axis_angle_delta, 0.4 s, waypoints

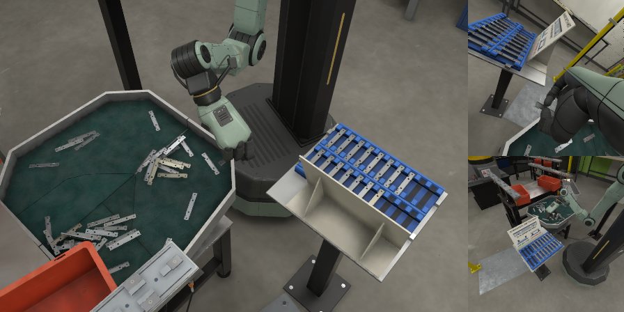R 329 351 121, -6 3 -100, -12 99 3, 0, tips 22 42 129, 25 67 131, 8 54 76, -14 52 67. Base. Camera 620 923 1010, -26 -52 -81, -89 45 -1

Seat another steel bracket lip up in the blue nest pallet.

position: -14.1 4.7 0.6; rotation: -0.05 0.28 0.96 7.6; thumb: 0.1 0.6 -0.3; index: 0.1 -0.5 -0.3; middle: 0.0 -0.1 0.1; ring: 0.0 0.0 0.0
base: 0.0 0.0 0.0
